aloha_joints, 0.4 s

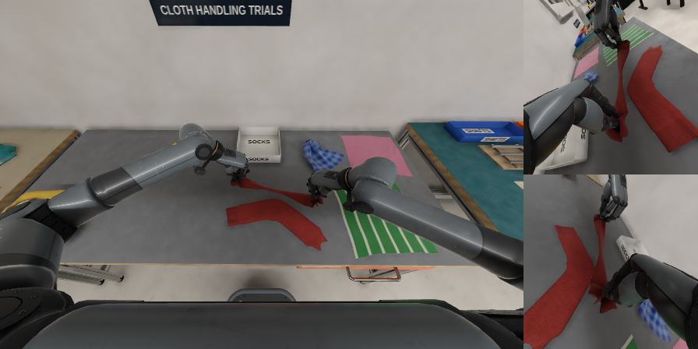R joints 4 74 -28 138 54 -50 12, 438 -185 935, 0 0 -100, 70 71 0, 0, tips 13 46 122, 23 45 123, 6 56 127, -13 47 121. L joints 38 55 -47 114 79 -60 -24, 515 85 937, 0 1 -100, -21 98 0, 0, tips 14 -39 124, 24 -51 125, 6 -53 125, -13 -48 121. Torso joints 708. Base. Head 0 52. Camera 125 0 1456, 62 0 -79, 0 -100 0
[0.667, 0.961, -0.816, 1.987, 1.387, -1.048, -0.428, 0.00, 0.014, -0.039, 0.124, 0.024, -0.051, 0.125, 0.006, -0.053, 0.125, -0.013, -0.048, 0.121, 0.061, 1.287, -0.495, 2.403, 0.942, -0.870, 0.202, 0.00, 0.013, 0.046, 0.122, 0.023, 0.045, 0.123, 0.006, 0.056, 0.127, -0.013, 0.047, 0.121, 0.708, 0.000, 0.000, 0.000, -0.002, 0.908]

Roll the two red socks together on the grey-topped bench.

[0.597, 1.005, -0.854, 2.074, 1.321, -0.986, -0.391, 0.00, 0.022, -0.078, 0.104, 0.022, -0.028, 0.114, 0.006, -0.040, 0.118, -0.013, -0.048, 0.121, -0.063, 1.294, -0.503, 2.451, 0.820, -0.820, 0.232, 0.00, 0.022, 0.079, 0.104, 0.022, 0.028, 0.114, 0.006, 0.041, 0.119, -0.012, 0.047, 0.121, 0.708, 0.000, 0.000, 0.000, 0.000, 0.908]
